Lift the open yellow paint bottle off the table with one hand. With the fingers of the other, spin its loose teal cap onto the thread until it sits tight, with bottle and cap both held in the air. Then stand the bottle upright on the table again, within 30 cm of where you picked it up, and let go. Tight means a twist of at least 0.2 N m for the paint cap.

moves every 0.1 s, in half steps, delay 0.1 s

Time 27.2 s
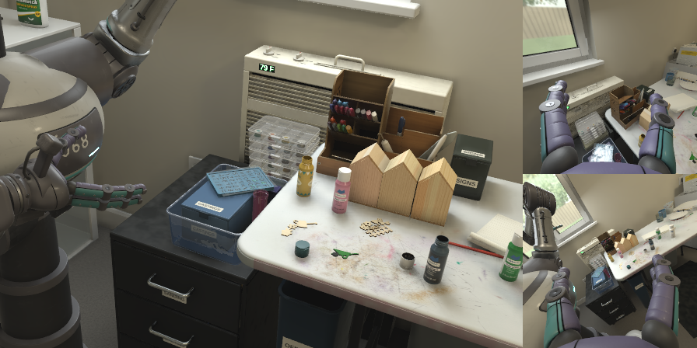C529 R463570381561507579571540442083t500450596i508549597m492549597e385571327 L481543538585507553551517416083t500550596i508451597m492451597e476525472

hold
R507504498t500501500i500499500m500499500 L504498511502500497500t500497501i500503501m500503501
R521510493498500499500t500501500i500500499m500500499 L510498526503500492500t500492503i500507502m500507502e482488514
R537522498497500498500t500502501i500499501m500499501 L525510540505500486500t500498501i500501501m500501501e479490530
R549538508494502495500t500507502i500494502m500494502 L542532550510502477500t500492502i500506502m500506502e492504552
R559558525492502494500t500501500i500498500m500498500 L560566544511502473500t500502498i500499499m500499499e510524569
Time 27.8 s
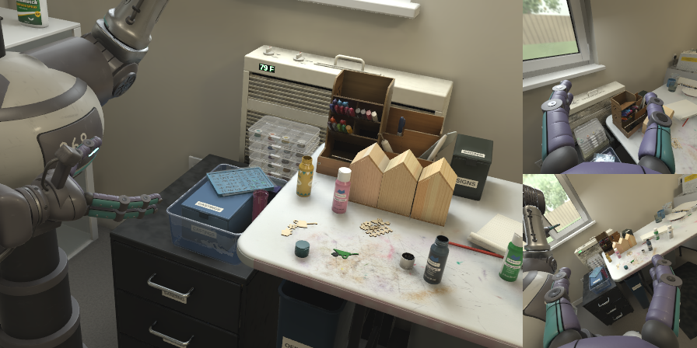C529 R468573381561507579572538442083t500452597i508549597m492549597e389567327 L485544544585499552552516416080t500546598i508454598m492454598e474523476

R564574542492502491500t500505501i500495501m500495501e600508492 L573600527508502473500t500497501i500503501m500503501e522540576
R562584554490502490500t500515502i500489502m500489502e604538497 L573620501505502481500t500486502i500511502m500511502e527550569
R554586560489502491500t500500499i500501499m500501499e593572507 L569626480500502487500t500501499i500499499m500499499e527556559
R539580564489502491500t500506501i500495501m500495501e570598514 L560616465495502496500t500502499i500498499m500498499
R522568563489502491500t500492497i500505498m500505498 L551598461491500505500t500490499i500507500m500507500
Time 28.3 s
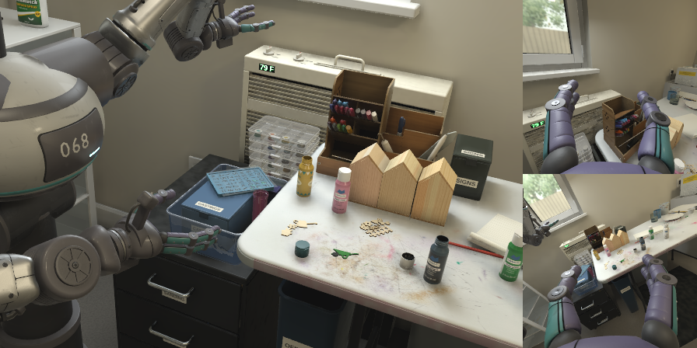C529 R484593394563509577573527438068t500461598i508541599m492541599e413573326 L503572546584481551553510416067t500539599i508460599m492460599e479534494

R512560560491502493500t500501500i500500499m500500499 L546590460486500512500t500503498i500498498m500498498
R512556560492502491500t500495498i500505498m500505498 L546588457480502520500t500498500i500501500m500501500
R517558559490502490500t500499499i500500499m500500499 L544588456474502530500t500493499i500505500m500505500
R531566557489502491500i500501499m500501499 L542584456467500543500t500504498i500498498m500498498
R541572555491502493500t500501500i500498500m500498500 L534578456462498552500t500499499i500500499m500500499
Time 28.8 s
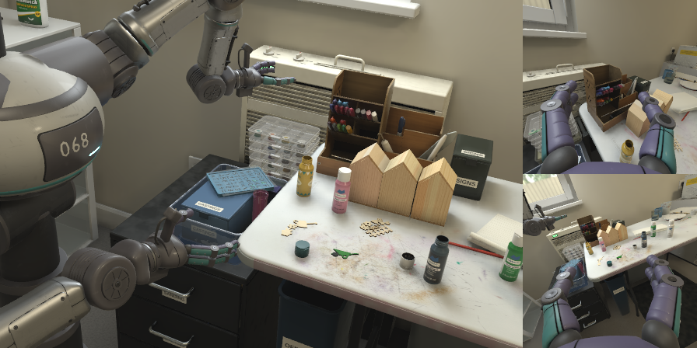C529 R490611411565512575574514434074t500457596i508543597m492543597e424605338 L517599534585512552552504414060t500534598i508463598m492463598e485541495

R547572554489502491500t500505501i500498501m500498501 L523574454456496560500t500507498i500497498m500497498
R546568551489502491500t500500499i500499500m500499500 L518572458452496564500t500503499i500499499m500499499
R543560549491502493500t500501500i500499500m500499500 L522572474453496567500
R537550544492502494500t500510501i500491501m500491501 L527568491456496567500t500499500i500501500m500501500
R530540536494500495500t500501500i500499500m500499500 L524558501462494559500t500499500
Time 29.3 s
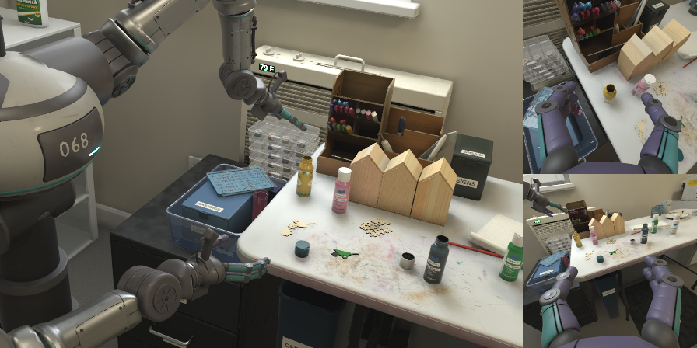C529 R501627423567513573573504432071t500459596i508541597m492541597e432614352 L523618526562568539553499415068t500540596i508460597m492460597e485537490

R525530527495500496500t500501500 L518544504470494548500t500498500i500502500m500502500
R518518516t500507500i500494500m500494500 L510530503480496532500t500495501i500504501m500504501
R510510510498502499500t500498499i500500499m500500499 L503518502487498520500t500501500i500501500m500501500
R504504505498500499500t500505500i500495500m500495500 L499508502t500498500i500502500m500502500
Rt500495499i500503499m500503499 Lt500491500i500508500m500508500
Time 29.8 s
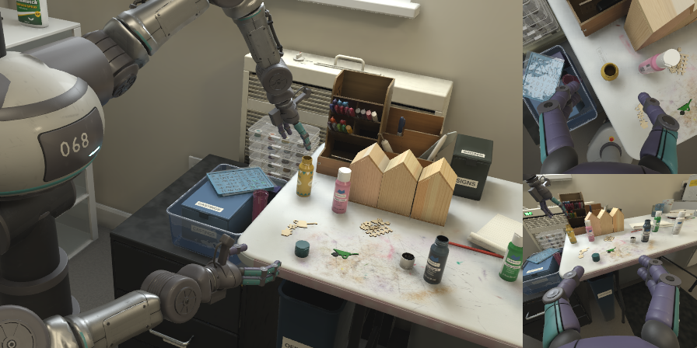C529 R506633429568514572573500432059t500465597i508536597m492536597e436616360 L526627526535590524557500418063t500537597i508463597m492463597e483543499

Lt500500499i500499500m500499500
Lt500502500i500498500m500498500
L502504501t500503500i500499500m500499500
L506516505t500498500i500504500m500504500
L514532508t500499500i500499500m500499500
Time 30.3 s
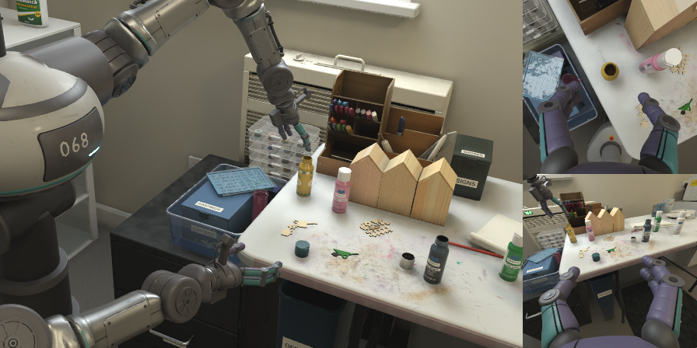C529 R506633429567514573573500432065t500461596i508538597m492538597e437616361 L526628526535591524557500418061t500536596i508464597m492464597e484543499

L520552513t500497500i500501500m500501500
L523562516t500496500i500504500m500504500
L523560516t500497500i500504500m500504500
L519550515t500497500i500504500m500504500
L513534510t500498500i500504500m500504500
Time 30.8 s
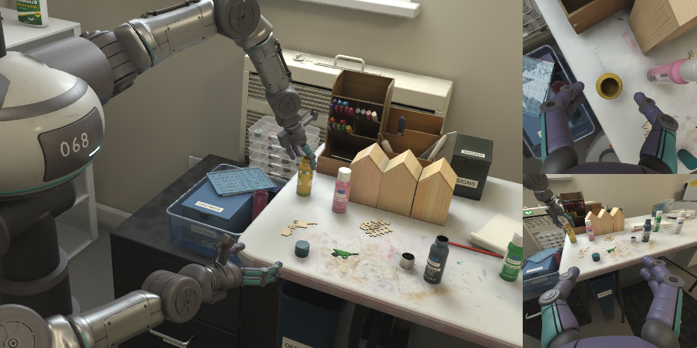C529 R506633429567514573573500432065t500461596i508538597m492538597e437616361 L532643530535591524557500418051t500532596i508469597m492469597e489559503

L506518505i500504500m500504500
L503508502t500498500
Lt500498500
Li500502500m500502500
Lt500488498i500510498m500510498
Lt500499500i500502500m500502500
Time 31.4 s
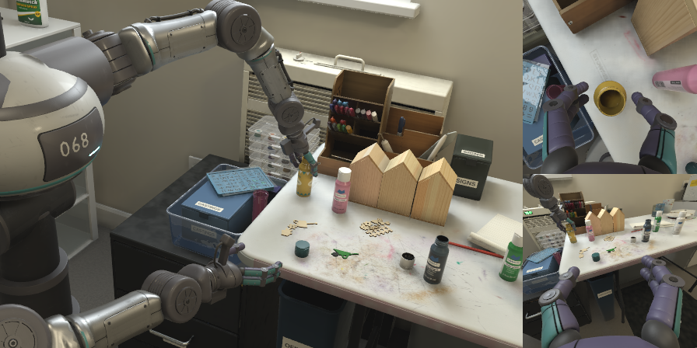C529 R506633429567514573573500432065t500461596i508538597m492538597e437616361 L533646531535591524557500418044t500529596i508473597m492473597e489563503

L498500499t500498500i500501500m500501500
L500502500t500494499i500505499m500505499
Lt500499500i500501500m500501500
L500500500t500497500i500504500m500504500
Lt500496501i500504501m500504501
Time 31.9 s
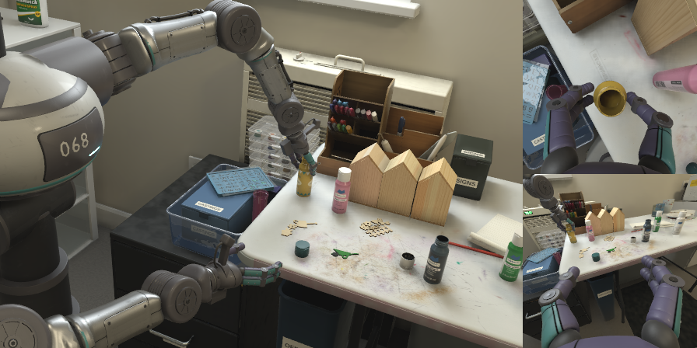C529 R506633429567514573573500432065t500461596i508538597m492538597e437616361 L533646531535591524557500418032t500522596i508479597m492479597e489563503

Li500505500m500505500
Lt500497500i500505500m500502500
Lt500495498i500504499m500504499
Lt500487495i500509497m500510497
Lt500480492i500514495m500515495
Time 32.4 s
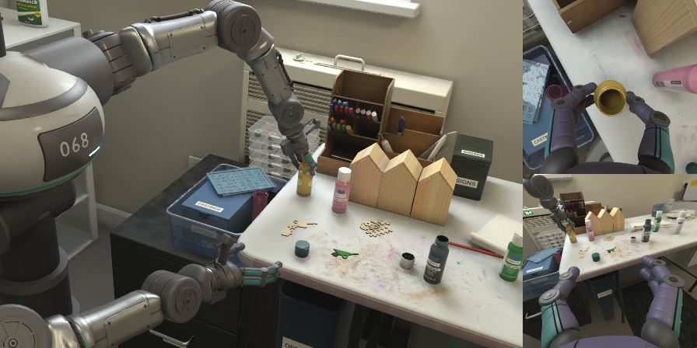C529 R506633429567514573573500432065t500461596i508538597m492538597e437616361 L533646531535591524557500418028t500521596i508481597m492481597e489563503

Lt500480492i500515495m500516495
L500498500500502500500i500515495
L498494499m500516495
L498488496499504502500
L499480492500508503500
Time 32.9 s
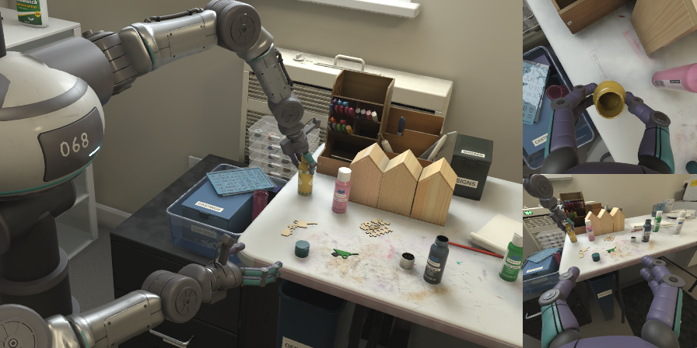C529 R506633429567514573573500432065t500461596i508538597m492538597e437616361 L533645531535591523556500417026t500519595i508482596m492481597e489563503

L498474483500514503500
L496470469499518504500
L493470457499522504500
L490474444499526504500
L488476430499530504500
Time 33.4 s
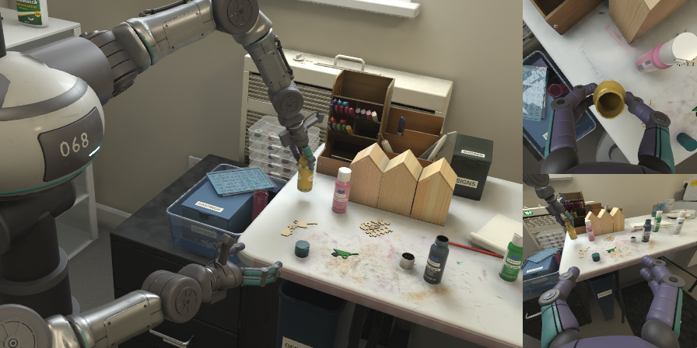C529 R506633429567514573573500432065t500461596i508538597m492538597e437616361 L532639523535592518542501409026t500519595i508482596m492481597e488555502

L489480420498532506500
L488482415498536506500
L486486413498536503500
L485490412499536502500
L488490412497538500500
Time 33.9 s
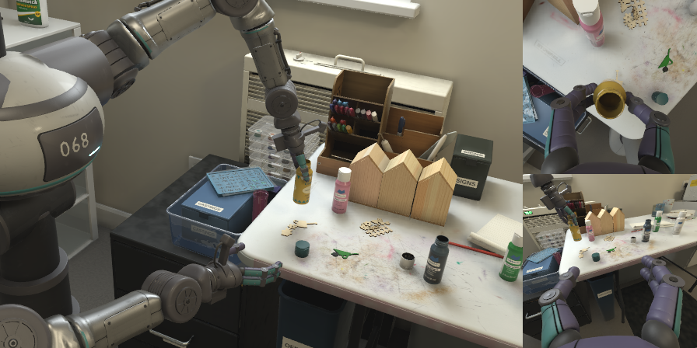C529 R506633429567514573573500432065t500461596i508538597m492538597e437616361 L528634499535593504509501400026t500519595i508482596m492481597e488544492

L488492412497538500500
L488494412497538500500
L486496411497538500500
L486496411498536499500
L486496413498536496500e509492446
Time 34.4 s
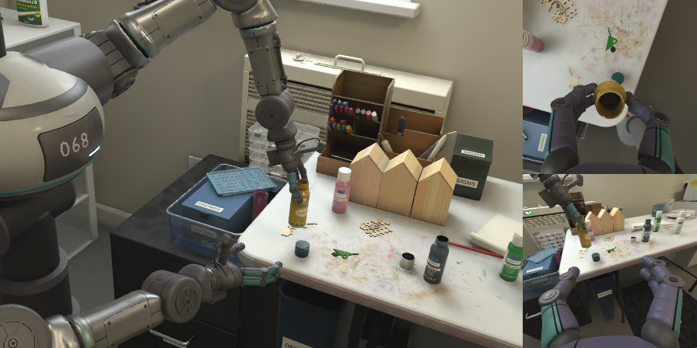C529 R506633429567514573573500432065t500461596i508538597m492538597e437616361 L525633475534593490474499403026t500519595i508482596m492481597e490541482

L488496415498534496500
L489498420498534496500
L490498429498530496500
R503500502t500501500i500499500m500499500 L491498437498526496500
R512502514t500502500i500498500m500498500 L492500445498522496500
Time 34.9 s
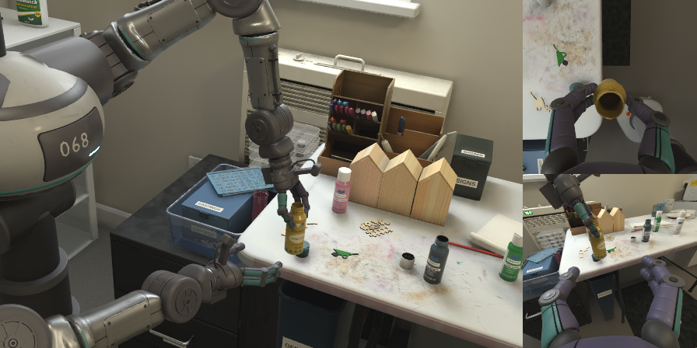C529 R506633429567514573573500432065t500461596i508538597m492538597e437616361 L522632455533592479447500415026t500519595i508482596m492481597e491540469

R525506527t500503500i500497500m500497500 L492500455498518496500
R540510544t500504500 L494500465497516498500
R548512552t500499500i500499500m500499500 L495498474498512499500
R546510551t500501500i500497500m500497500 L498498483500508497500
R538508542t500503500i500495500m500495500 L499498489
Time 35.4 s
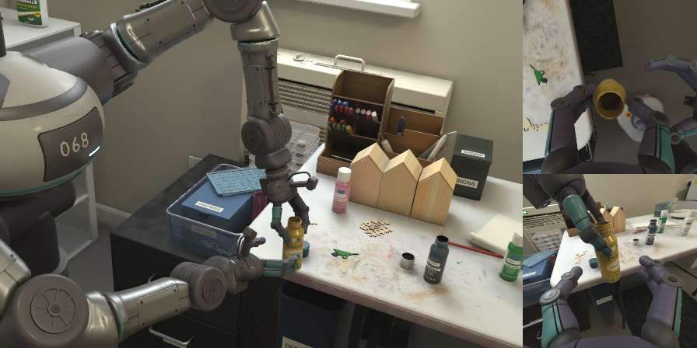C529 R515635439567514573574500432060t500464596i508536596m492536596e444614371 L521632446532591474437500422026t500519595i508482596m492481597e491540465

R526506528
R516504518t500504500
hold
Rt500503500i500496500m500496500
Rt500498500i500499500m500499500
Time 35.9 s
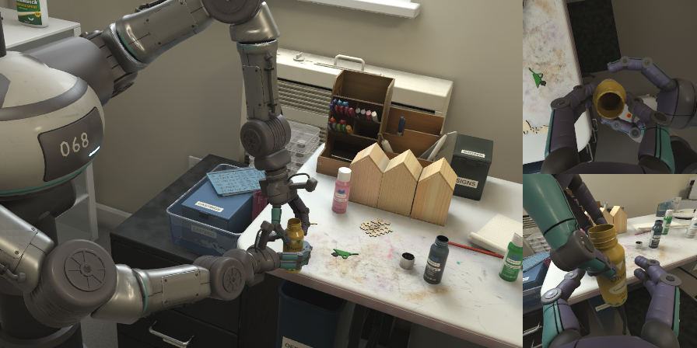C529 R520636444567514573573500432051t500468596i508530596m492530596e450610382 L520632445533591473436500423026t500519595i508482596m492481597e491540464

Rt500501500
Ri500499500m500499500
R498498499t500501500
R498496499t500509500i500492500m500492500
Rt500501500i500498500m500498500
Rt500504500i500496500m500496500
Rt500504500i500495500m500495500
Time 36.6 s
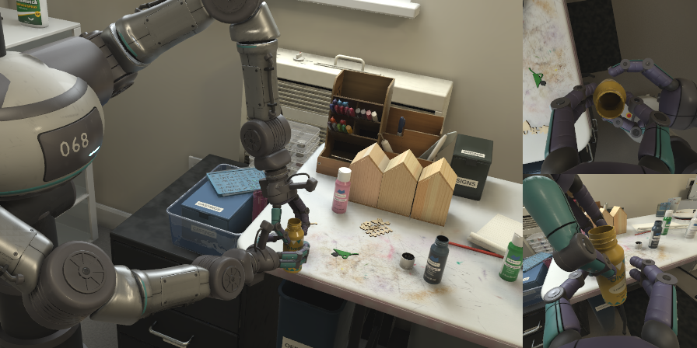C529 R520636444567514573573500432041t500472596i508525597m492525597e450611381 L521632445533591473436500423026t500519595i508482596m492481597e491540464

hold
Rt500505500i500495500m500495500
Rt500505500i500495500m500495500
Rt500505500i500495500m500495500
Rt500501500i500498500m500500501
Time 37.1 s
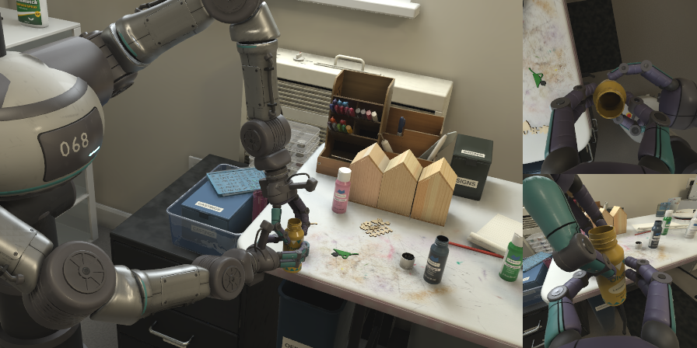C529 R520636444567514573573500432031t500478597i508520597m492520597e450611381 L521632445533591473436500423026t500519595i508482596m492481597e491540464

Rt500515495i500489497m500489497
Rt500528486i500479492m500479492
Rt500535477i500472486m500471485
Rt500533478m500472486
Rt500533479i500472486m500471486
Rt500532480
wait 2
L498500499t500488496i500510497m500511497
Lt500497500i500503500m500503500
Lt500501500i500499500m500499500
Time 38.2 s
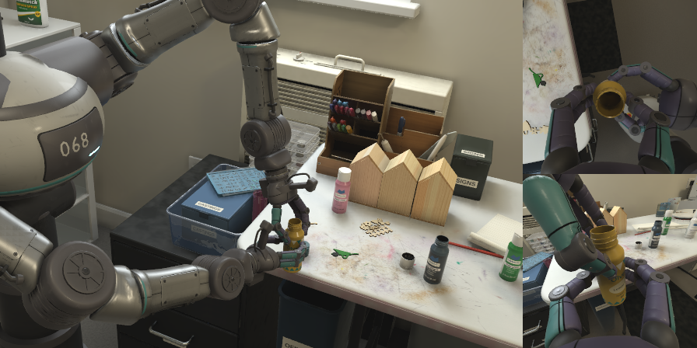C529 R520636444567514573573500432025t500482595i508518596m492518596e450611381 L521632445533591473437500423026t500519595i508482597m492481597e491540464

hold
Lt500501500
Li500499500m500499500
Lt500504500i500497500m500497500
Lt500506500i500493500m500493500
Li500492500
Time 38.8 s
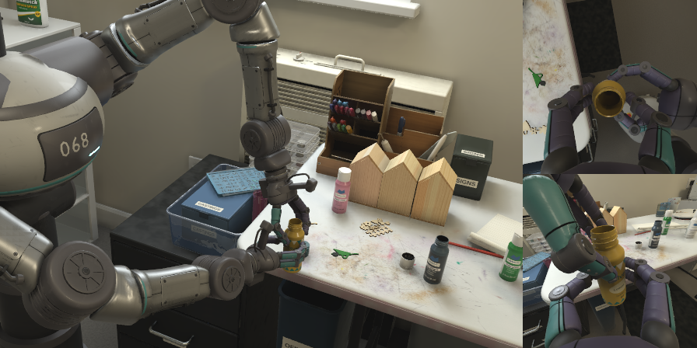C529 R520636444567514573573500432025t500482595i508518596m492518596e450611381 L520632445533591473436500423033t500522596i508478597m492478597e491540464

Lt500504500i500495500m500496500
Li500498500m500499500
hold
L500496500t500503500i500498500m500498500
L499486502500496503500t500503500m500497500
L500472503501492508500m500498500
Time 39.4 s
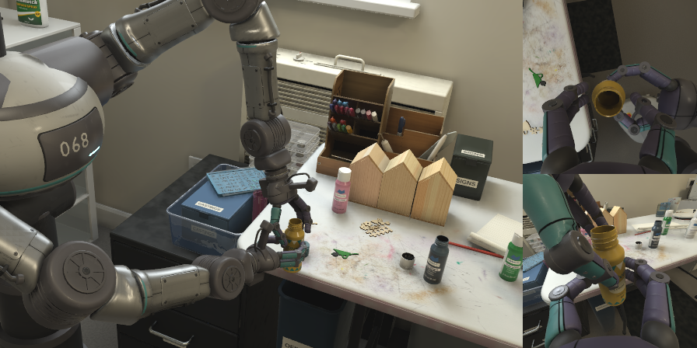C529 R520636444567514573573500432025t500482595i508518596m492518596e450611381 L520631445532591474437500422046t500529596i508472597m492472597e491539464

L502452507503486512500t500502500i500498500m500498500
L505440519505480516500t500502500i500498500m500498500
L513446545506474522500t500502500
L520466569506472525500t500502500i500498500m500498500e487498576
L523502584509470525500m500498500e505522562
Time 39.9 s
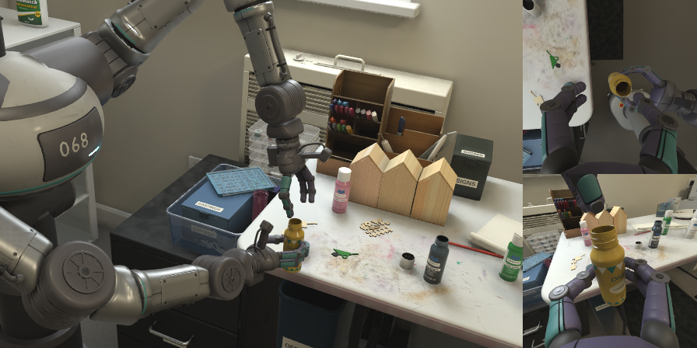C529 R520636444567514573573500432025t500482595i508518596m492518596e450611381 L522620452523596481452494413050t500531596i508470597m492470597e486533474

L523534584512468524500t500502500i500498500m500498500e520538539
L521556577513468523500
L518566565512470520500t500502500i500498500m500498500
L513570548512472517500
Rt500531481i500471485m500471485 L508562529510476513500t500502500i500498500m500498500
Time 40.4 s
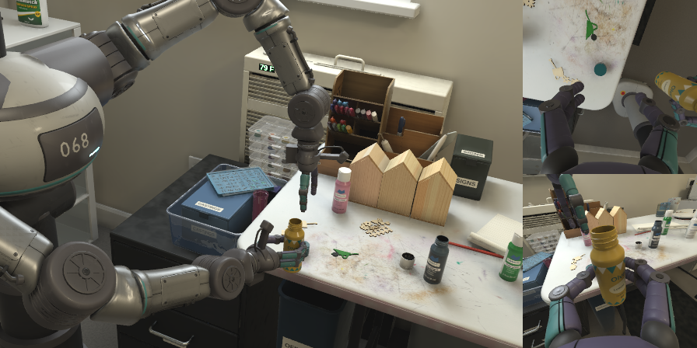C529 R520636444567514573573500432025t500482595i508518596m492518596e450611381 L528631472506600495479496402055t500534596i508467597m492467597e491543484

L503546512507484508500
L500528503504492505500
L500512500
hold
hold
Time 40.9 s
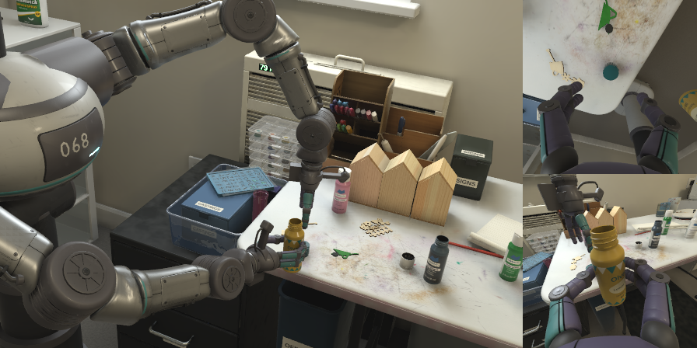C529 R520636444567514573573500432025t500482595i508518596m492518596e450611381 L528640475500600500489500401058t500535596i508466597m492466597e496553481

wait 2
L501514498t500497500i500502500m500502500
L504530498t500495500m500503500
L504550498t500488500i500508500m500508500
L503562500t500498500i500502500m500502500
L500562500t500499500i500504500m500504500
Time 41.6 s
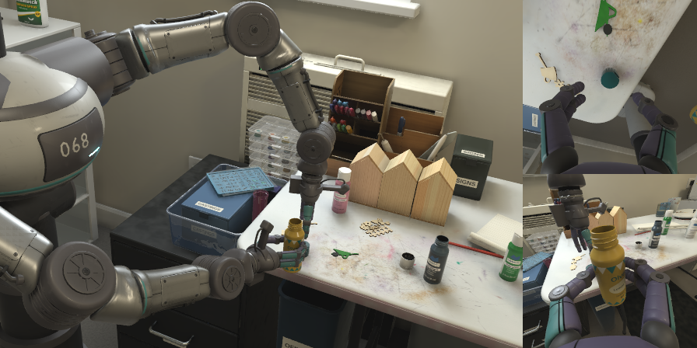C529 R520636444567514573573500432025t500482595i508518596m492518596e450611381 L529650474500600500489500401045t500527596i508471597m492471597e499561479

L498554499t500501500i500504500m500504500
L500538500m500505500
L500522500t500498500i500504500
L500510500i500501500m500501500
Lt500492499i500505499m500505499
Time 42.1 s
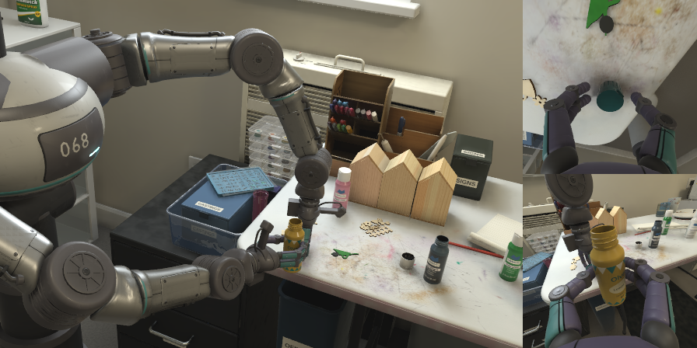C529 R520636444567514573573500432025t500482595i508518596m492518596e450611381 L529659474500600500489500401041t500528596i508475597m492475597e500569478

Lt500499500i500501500m500501500
Lt500497500i500503500m500502500
hold
L498500499t500495500i500503500m500503500
L498502499t500499500i500501500m500501500
Rt500531482m500471484 Lt500496500i500504500m500504500
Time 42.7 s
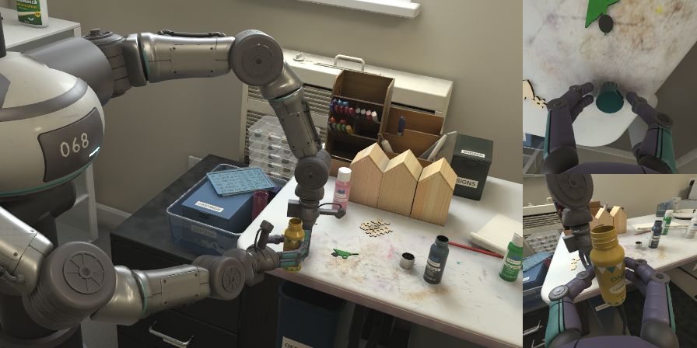C529 R520636444567514573573500432025t500482595i508518596m492518596e450611381 L529659474500600500489500401033t500522596i508478597m492478597e500569478

Lt500495500i500505500m500505500
Li500505500m500505500
Lt500495500i500505500m500505500
Lt500501500i500505500m500501500
Li500505500
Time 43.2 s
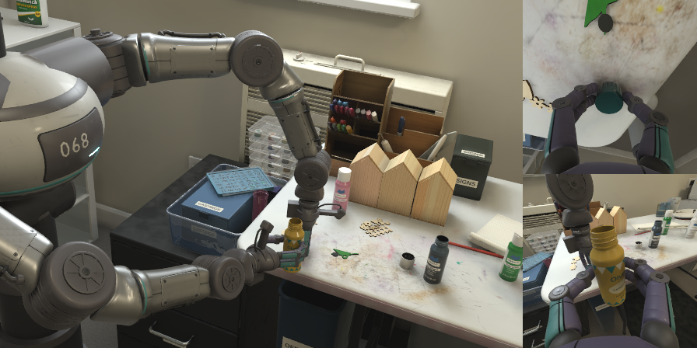C529 R520636444567514573573500432025t500481595i508518596m492518596e450611381 L529659474500600500489500401025t500519596i508483597m492482597e500569478

Lt500485495i500510497m500511497
Lt500471485i500519491m500521491
Lt500470483i500520490m500522490
L500496500500498500500t500474486i500518492m500521491
L500482500500492500500i500518492m500523491
